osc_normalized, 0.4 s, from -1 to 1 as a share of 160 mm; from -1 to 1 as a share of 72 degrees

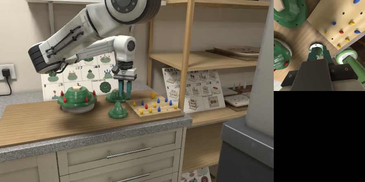R 663 -160 102, 0 0 -100, -72 -70 0, 25. Base. Camera -157 291 450, 80 -50 -34, -52 -85 2

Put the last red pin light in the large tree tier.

[-0.207, -0.448, -0.096, 0.001, -0.002, 0.053, 0.46, 0.000, 0.000, 0.000]
